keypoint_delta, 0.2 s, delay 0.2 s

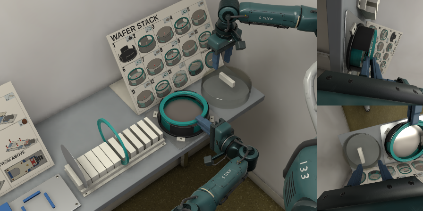R 193 879 986, -1 100 0, -78 -1 -62, 44. L 113 976 810, -61 9 79, -5 -100 8, 6. Base. Camera 1920, -2 74 67, 100 2 0

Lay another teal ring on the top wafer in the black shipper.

R500500500 L500505500501507500500494501
